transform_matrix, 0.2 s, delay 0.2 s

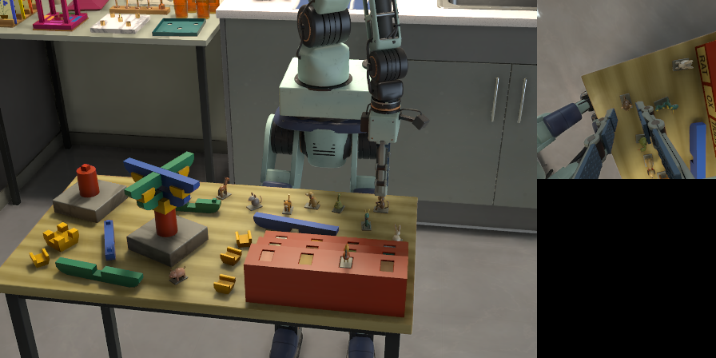R 341 173 76, 0 0 -100, 100 -5 0, 36. Base. Camera 1847 224 927, -85 -18 -49, -19 98 -3
matrix: 0.047 0.999 0.001 0.341 0.999 -0.047 0.001 0.173 0.001 0.001 -1.000 0.076; gripper: 0.036
base: 0.000 0.000 0.000

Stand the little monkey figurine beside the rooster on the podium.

matrix: 0.048 0.999 0.001 0.341 0.999 -0.048 0.001 0.172 0.001 0.001 -1.000 0.040
